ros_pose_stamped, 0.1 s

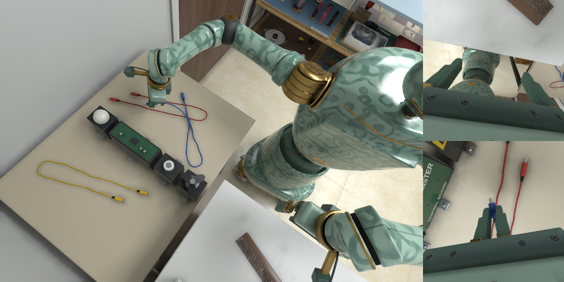R 340 -659 62, 16 -22 -96, -78 -62 1, 10. L 503 -111 242, -14 -1 -99, -12 -99 2, 110. Base. Camera 648 -339 775, -37 -9 -92, -48 87 11
right_pose: {position: {x: 0.3403, y: -0.6585, z: 0.0623}, orientation: {x: 0.892, y: -0.431, z: 0.119, w: 0.064}}
right_gripper: {position: 0.0102}
left_pose: {position: {x: 0.5026, y: -0.1109, z: 0.2421}, orientation: {x: 0.996, y: -0.061, z: -0.068, w: 0.008}}
left_gripper: {position: 0.1100}
base: {forward: 0.0000, left: 0.0000, turn_left: 0.000}

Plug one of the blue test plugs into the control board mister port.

right_pose: {position: {x: 0.3566, y: -0.6564, z: 0.0617}, orientation: {x: 0.925, y: -0.355, z: 0.124, w: 0.054}}
right_gripper: {position: 0.0004}
left_pose: {position: {x: 0.5026, y: -0.1108, z: 0.2421}, orientation: {x: 0.996, y: -0.061, z: -0.068, w: 0.008}}
base: {forward: 0.0001, left: -0.0002, turn_left: 0.000}
